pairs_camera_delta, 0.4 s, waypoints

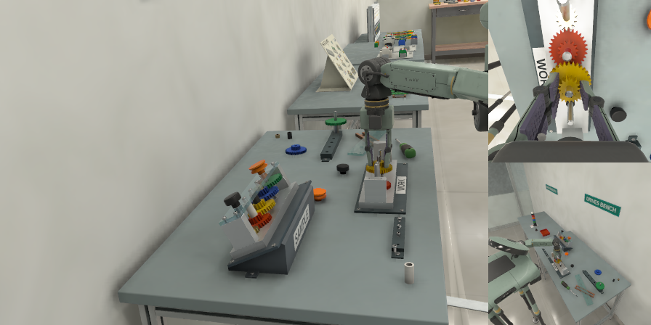R 373 -9 1403, 12 94 31, -93 -1 37, 31. Base. Camera 568, -11 -94 -32

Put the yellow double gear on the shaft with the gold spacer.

position x=+2 y=+18 z=+6 rotation rx=+0.1 ry=-0.1 rz=+0.0 grip=-10 | base forward=+0 left=+0 turn_left=+0.0
